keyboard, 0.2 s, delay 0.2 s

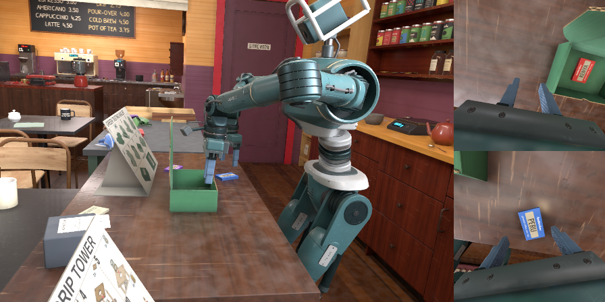R 29 381 1401, 0 100 1, -55 -1 84, 86. L -37 313 959, -9 100 -1, -13 0 99, 40. Base. Camera 462, 1 24 97, 100 -6 0

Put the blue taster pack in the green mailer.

R> a1 f26 w3
